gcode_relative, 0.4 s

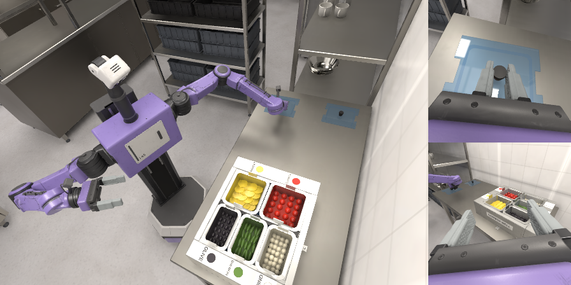R 364 -212 380, 50 85 -16, 86 -48 19, 94. L 319 758 59, -31 74 -59, 92 38 0, 24. Base. Camera 946 -162 1072, -54 34 -77, 67 73 -15

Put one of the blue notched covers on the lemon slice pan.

T2 G91 G1 X34.7 Y-76.9 Z34.1 A0.2 B0.2 C-12.4 S0.0
